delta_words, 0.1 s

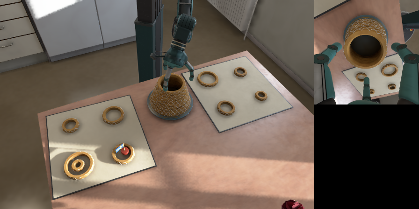R 77 778 786, 0 100 0, 52 0 86, 134, tips 0 -76 153, 65 38 153, -65 38 153. Base. Camera 948, 0 78 63, 100 0 0

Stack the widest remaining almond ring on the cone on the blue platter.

R right 46 up 9 away 12 ccw 5 open 1t500500500i500500500m500500500 B500500500
